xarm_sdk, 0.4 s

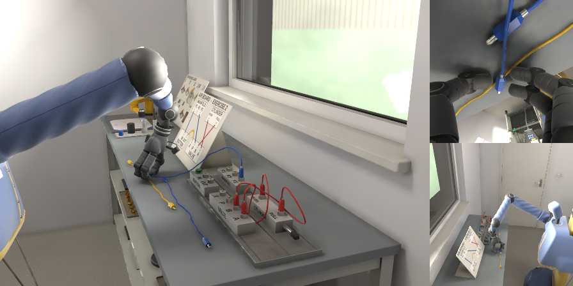R 592 197 9, -34 7 -94, -52 -84 13, 25, tips 0 -25 158, 15 23 160, -15 23 160. Base. Camera 573 -1284 538, 18 95 -27, 98 -19 -1
arm.set_servo_cartesian([592.4, 196.6, 9.2, 172.1, 18.8, -34.2])
arm.set_gripper_position(139)
arm.move_thumb(0.0, -24.8, 158.5)
arm.move_index(15.2, 22.6, 159.7)
arm.move_middle(-15.2, 22.7, 160.2)
base.move(0.0, 0.0, 0.0)

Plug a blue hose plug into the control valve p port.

arm.set_servo_cartesian([593.1, 197.2, 10.3, 172.1, 18.8, -34.2])
arm.set_gripper_position(75)
arm.move_thumb(0.0, -18.8, 158.5)
arm.move_index(15.2, 17.4, 160.0)
arm.move_middle(-15.2, 17.7, 160.2)
